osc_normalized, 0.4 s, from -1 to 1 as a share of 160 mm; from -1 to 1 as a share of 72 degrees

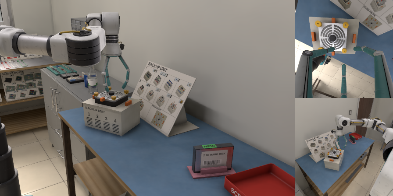R 517 -209 1049, 0 0 -100, 1 -100 0, 75, tips 0 -43 200, 39 22 200, -39 23 200. Base. Camera -35 -1371 1463, 50 79 -35, 85 -53 1

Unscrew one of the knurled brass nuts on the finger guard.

[0.000, -0.006, -0.030, 0.000, 0.002, -0.088, 0.57, 0.000, 0.087, 0.001, -0.088, -0.049, 0.000, 0.089, -0.049, 0.000, 0.000, 0.000, 0.000]
